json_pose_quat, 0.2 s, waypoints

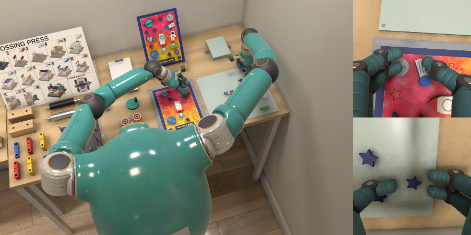R 507 -558 1, 1 -1 -100, 100 1 1, 36, tips 0 -27 130, 12 26 131, -12 26 131. L 472 -267 36, 2 -58 -81, -100 -2 -1, 26, tips 0 22 145, 12 -21 146, -12 -21 146. Base. Camera -483 -23 1381, 52 -10 -85, -26 -96 -4
{"right": {"position": [0.507, -0.558, 0.001], "rotation": [0.006, 0.704, 0.710, 0.000], "gripper": 0.036, "thumb": [0.000, -0.027, 0.130], "index": [0.012, 0.026, 0.131], "middle": [-0.012, 0.026, 0.131]}, "left": {"position": [0.472, -0.267, 0.036], "rotation": [0.210, 0.678, -0.669, 0.221], "gripper": 0.026, "thumb": [0.000, 0.022, 0.145], "index": [0.012, -0.021, 0.146], "middle": [-0.012, -0.021, 0.146]}, "base": [0.000, 0.000, 0.000]}

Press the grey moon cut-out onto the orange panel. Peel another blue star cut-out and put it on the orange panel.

{"right": {"position": [0.507, -0.558, -0.003], "gripper": 0.037}, "left": {"position": [0.472, -0.267, 0.029], "rotation": [0.210, 0.678, -0.669, 0.220], "gripper": 0.027, "middle": [-0.012, -0.022, 0.147]}}
